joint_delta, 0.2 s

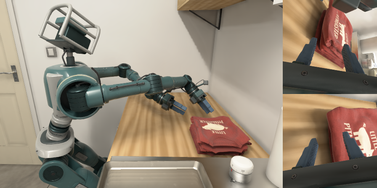R joints 95 4 -113 38 -115 82 -130, 705 -221 923, 39 -61 -70, -32 -80 52, 52. L joints 91 6 -107 85 18 -30 135, 570 -173 926, 63 -67 -38, -28 -65 71, 53. Torso joints 314. Base. Camera 40 -943 1329, 33 89 -32, 94 -35 -1

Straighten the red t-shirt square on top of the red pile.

R505501505500507505492504 L509500494510512491495504 B500500500
